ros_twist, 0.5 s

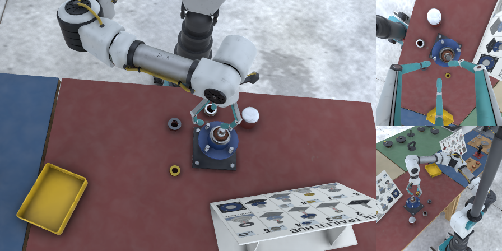R 481 105 196, -1 0 -100, 100 7 -1, 55, tips 0 -34 199, 29 17 199, -29 17 199. Base. Camera 942 42 1116, -42 0 -91, -19 98 9

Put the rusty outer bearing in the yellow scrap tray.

twist: {linear: {x: 0.012, y: 0.035, z: -0.111}, angular: {x: 0.00, y: 0.00, z: 0.00}}
gripper: {position: 0.055}
thumb: {thumb_x: 0.000, thumb_y: 0.000, thumb_z: 0.000}
index: {index_x: 0.000, index_y: 0.000, index_z: 0.000}
middle: {middle_x: 0.000, middle_y: 0.000, middle_z: 0.000}
cmd_vel: {linear: {x: 0.000, y: 0.000}, angular: {z: 0.000}}
